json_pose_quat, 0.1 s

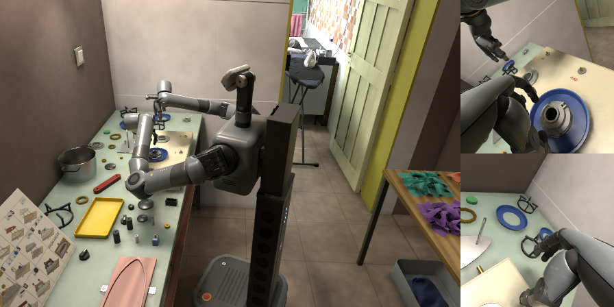R 652 -343 980, 2 0 -100, 67 -74 1, 66, tips 17 6 124, 27 88 125, 6 88 125, -13 40 66. L 551 -87 929, -3 -5 -100, -20 98 -4, 32, tips 17 -13 110, 27 -80 113, 6 -44 75, -13 -40 66. Base. Camera -318 1163 1762, 29 -82 -50, -93 -36 4
{"right": {"position": [0.652, -0.343, 0.980], "rotation": [0.002, 0.934, 0.357, 0.008], "gripper": 0.066, "thumb": [0.017, 0.006, 0.124], "index": [0.027, 0.088, 0.125], "middle": [0.006, 0.088, 0.125], "ring": [-0.013, 0.040, 0.066]}, "left": {"position": [0.551, -0.087, 0.929], "rotation": [0.015, 0.102, -0.994, 0.022], "gripper": 0.032, "thumb": [0.017, -0.013, 0.110], "index": [0.027, -0.080, 0.113], "middle": [0.006, -0.044, 0.075], "ring": [-0.013, -0.040, 0.066]}, "base": [0.000, 0.000, 0.000]}

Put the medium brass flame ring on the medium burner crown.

{"right": {"position": [0.652, -0.342, 0.980], "index": [0.028, 0.088, 0.125], "ring": [-0.013, 0.040, 0.067]}, "left": {"position": [0.564, -0.043, 0.944], "rotation": [0.015, 0.133, -0.991, 0.020], "gripper": 0.036, "thumb": [0.017, -0.010, 0.112], "index": [0.026, -0.083, 0.115], "ring": [-0.013, -0.040, 0.067]}}
